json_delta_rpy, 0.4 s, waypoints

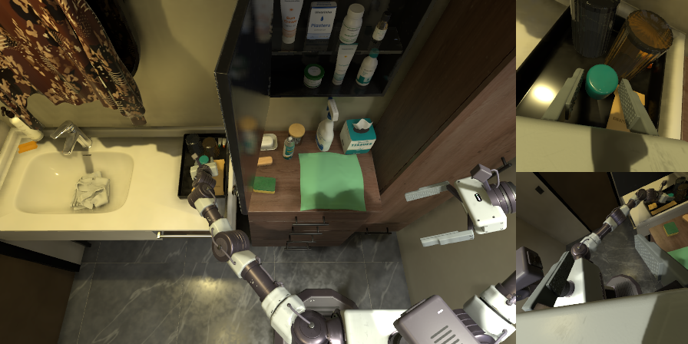R 314 -10 599, -10 86 -50, 97 -3 -25, 104. L 764 594 32, 77 16 -61, 21 -98 0, 57. Camera 116 336 1233, 44 1 -90, 0 -100 -1

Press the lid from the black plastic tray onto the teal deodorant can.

{"right": {"position": {"x": -0.4, "y": 0.2, "z": 0.1}, "rotation": {"roll": 0.1, "pitch": 0.0, "yaw": 0.0}}, "left": {"position": {"x": -0.5, "y": 1.3, "z": 0.3}, "rotation": {"roll": 0.0, "pitch": 0.1, "yaw": 0.0}, "grip": 0.17}}
